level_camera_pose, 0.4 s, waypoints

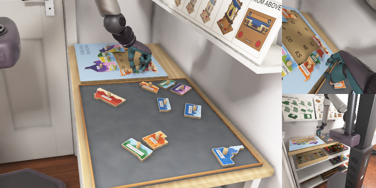R 18 456 1015, 4 100 2, 82 -4 57, 20, tips 15 29 124, 24 64 125, 6 65 125, -10 40 66, -22 39 60. Base. Camera 511, 3 49 87, 100 -6 0
R505614504504600502582496557020t500500500i500500500m500500500r500500500l500500500 B500500500

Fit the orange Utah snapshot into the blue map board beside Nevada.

R511614463504600502584495553020r500500499l501500500
